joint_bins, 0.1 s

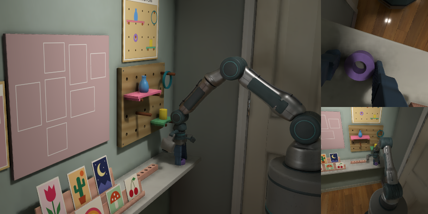R joints -10 50 90 0 40 -4, 632 107 14, 0 0 -100, -25 97 0, 65. Torso joints 131. Base. Camera -457 1544 665, 63 -75 -19, -76 -65 2

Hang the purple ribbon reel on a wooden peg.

128 128 128 128 128 128 124 128 128 128 128
